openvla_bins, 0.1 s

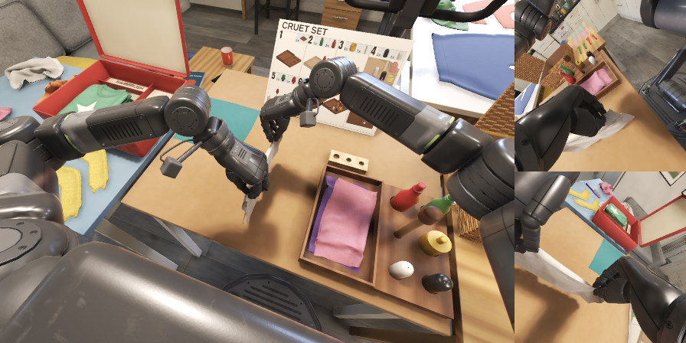R 45 -94 605, 1 55 84, -93 -30 21, 0, tips 14 42 125, 22 52 126, 3 50 127, -13 47 122, -28 49 109. L -21 46 513, 1 55 83, -93 -30 21, 0, tips 14 -44 122, 20 -56 125, 3 -54 124, -12 -51 122, -28 -52 109. Base. Head 20 54. Camera 608, -1 -55 -84

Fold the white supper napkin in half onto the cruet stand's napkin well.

130 130 129 128 128 128 0 128 128 128 128 128 128 128 128 128 128 128 128 128 128 128 130 130 130 128 128 128 0 128 128 128 128 128 128 128 128 128 128 128 128 128 128 128 128 128 128 128 128
